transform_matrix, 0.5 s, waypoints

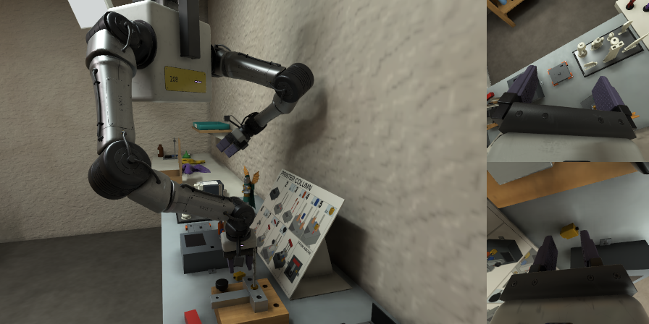R 332 -95 51, -7 19 -98, -77 -64 -7, 41. L 57 278 322, -65 -40 -64, -20 91 -37, 94. Camera 725 -807 505, -46 87 -18, 88 47 0
right matrix: 0.636 -0.769 -0.066 0.332 -0.749 -0.636 0.186 -0.095 -0.185 -0.069 -0.980 0.051; gripper: 0.041
left matrix: -0.733 -0.196 -0.651 0.057 0.113 0.909 -0.402 0.278 0.670 -0.368 -0.644 0.322; gripper: 0.094

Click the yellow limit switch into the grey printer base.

right matrix: 0.067 -0.994 0.082 0.318 -0.880 -0.020 0.475 -0.109 -0.470 -0.103 -0.876 0.072
left matrix: -0.733 -0.196 -0.651 0.057 0.113 0.909 -0.401 0.278 0.670 -0.368 -0.644 0.322
